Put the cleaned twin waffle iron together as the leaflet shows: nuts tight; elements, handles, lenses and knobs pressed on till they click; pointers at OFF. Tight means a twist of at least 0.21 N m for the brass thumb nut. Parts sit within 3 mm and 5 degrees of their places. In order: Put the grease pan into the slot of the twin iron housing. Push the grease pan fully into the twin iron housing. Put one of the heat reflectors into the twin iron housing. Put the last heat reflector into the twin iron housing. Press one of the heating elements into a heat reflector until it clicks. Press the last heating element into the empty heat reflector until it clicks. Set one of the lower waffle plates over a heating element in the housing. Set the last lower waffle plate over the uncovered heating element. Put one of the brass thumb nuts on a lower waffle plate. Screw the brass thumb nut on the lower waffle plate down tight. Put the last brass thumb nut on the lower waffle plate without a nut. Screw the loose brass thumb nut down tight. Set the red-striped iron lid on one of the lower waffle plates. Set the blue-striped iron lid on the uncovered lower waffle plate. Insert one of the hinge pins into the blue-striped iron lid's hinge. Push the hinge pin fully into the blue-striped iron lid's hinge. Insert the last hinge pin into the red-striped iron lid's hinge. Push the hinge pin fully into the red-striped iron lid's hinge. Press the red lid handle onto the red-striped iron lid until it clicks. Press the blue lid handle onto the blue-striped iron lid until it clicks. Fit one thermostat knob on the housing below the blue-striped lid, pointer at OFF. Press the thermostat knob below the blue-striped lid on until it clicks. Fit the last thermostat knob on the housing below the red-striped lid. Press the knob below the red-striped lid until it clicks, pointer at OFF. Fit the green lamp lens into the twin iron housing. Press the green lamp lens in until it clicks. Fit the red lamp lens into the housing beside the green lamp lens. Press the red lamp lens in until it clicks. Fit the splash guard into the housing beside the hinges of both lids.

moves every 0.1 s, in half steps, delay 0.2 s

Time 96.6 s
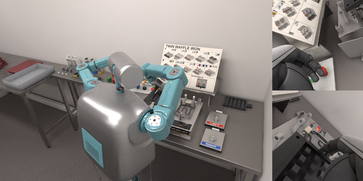C533 R526684516501600500587499450096t515482620i522611621m505611623e541624469 L483683581500600500400500493028t515475625i524432625m507431625e392646560

R499500496509502496500e510504498
R499502498509502494500
R500506500t501523505i498485504m499488502e505516502
R500508500
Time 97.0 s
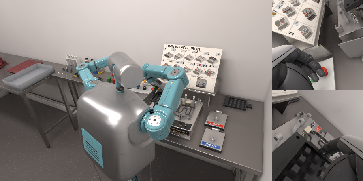C533 R526685516503600505586500450096t515482620i522611621m505611623e542624469 L483683581500600500400500493028t515475625i524432625m507431625e392646560

R500508500
R500508500
R497508499
R500508500
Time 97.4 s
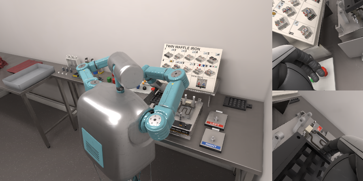C533 R527687516503600505586499450096t516481620i520611621m503611623e543627469 L483683581500600500400500493028t515475625i524432625m507431625e392646560

R500508500
R500508500
R497508499
R499508498
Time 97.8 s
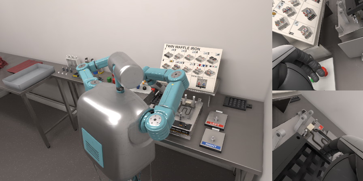C533 R527689516503600505586499450096t516482620i520611621m503611623e543628470 L483683581500600500400500493028t515475625i524432625m507431625e392646560

R500510500e504514500
R500510500t499523505m501488502e505522502
R500508500e503520503
R500506500e504516500
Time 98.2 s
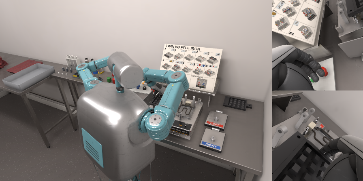C533 R526692516504600505587499450096t516482620i521611621m504611623e543631470 L483683581500600500400500493028t515475625i524432625m507431625e392646560

Re504506499
hold
hold
hold
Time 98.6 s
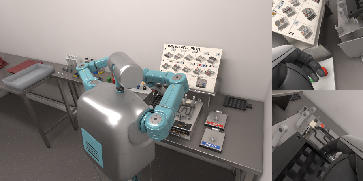C533 R526692516504600505586499450096t516481620i521611621m504611623e544633470 L483683581500600500400500493028t515475625i524432625m507431625e392646560

Rt499512503i500492503m500494501 L500500500
Rt499500500i500500501m500500501
R500500500t500499499i500501499m500501499
R500496500i500499500m500499500
R500482500i500499499m500500499
R500466500t500499499i500501499m500501499e500474494
